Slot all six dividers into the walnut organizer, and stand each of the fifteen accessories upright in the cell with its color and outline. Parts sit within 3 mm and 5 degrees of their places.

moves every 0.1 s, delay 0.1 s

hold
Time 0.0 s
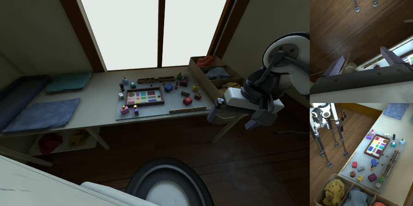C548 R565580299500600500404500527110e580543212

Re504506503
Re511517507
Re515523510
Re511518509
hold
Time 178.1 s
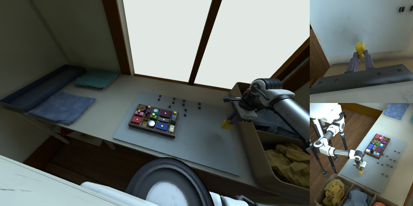C548 R601620327500600501513499599019e594565236

R434497508500477500500
R434499508500477501500
R434500508500477501500
R434501508500477501500
R435500508500477501500
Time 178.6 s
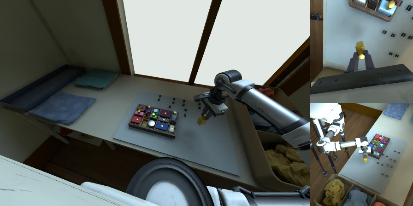C548 R566617332501600500470500595019e595562246

R435500508500477501500
R434500508500477500500
R434500508500477500500
R435500508500478501500
R436500508500478501500
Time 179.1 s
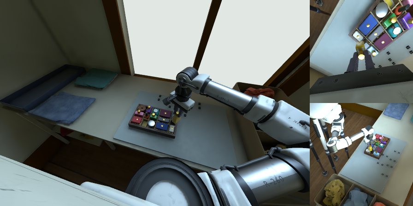C548 R530617336501600500433500574019e592560271

R435499508500477500500
R436500508500477500500
R442501507500480501500
R451505506500483501500
R467516504500488501500
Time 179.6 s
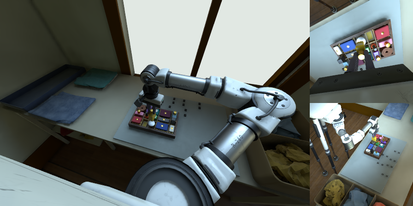C548 R493618341500600500407500538019e573559306

R482526502501494500500
R493526501501498500500
R498519500
R501509500
R501502500
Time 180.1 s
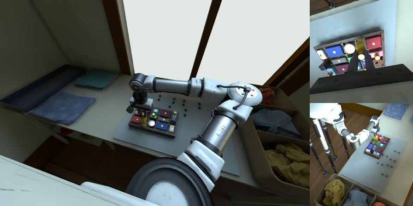C548 R485629342500600500404500529019e570564311

hold
hold
R500504499
R500508499
R500513499
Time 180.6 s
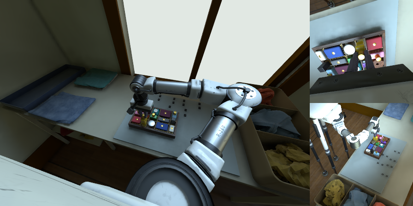C548 R486630342500600500404500529019e570564311

R500516499
R500516500
R500514500
R500509500
R500504500500501500511
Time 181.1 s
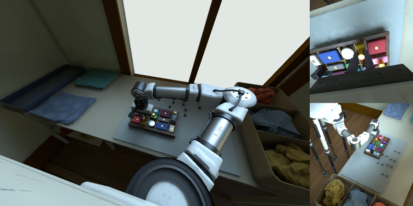C548 R486638341500600500404500529019e570569312

hold
R500501500500500500500
hold
hold
hold
R500496500
